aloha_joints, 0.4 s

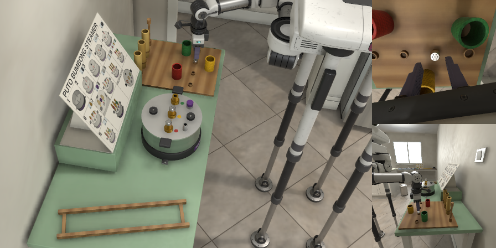R joints 97 88 -97 122 -95 86 15, 569 -236 77, 0 1 -100, 19 -98 -1, 41. Torso joints 630. Base. Camera 437 1314 1481, 6 -63 -77, -99 -16 5
[1.693, 1.532, -1.687, 2.133, -1.657, 1.494, 0.257, 0.37, 0.630, 0.000, 0.000, 0.000]

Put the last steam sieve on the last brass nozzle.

[1.692, 1.526, -1.699, 2.130, -1.673, 1.486, 0.257, 0.37, 0.630, 0.000, 0.000, 0.000]
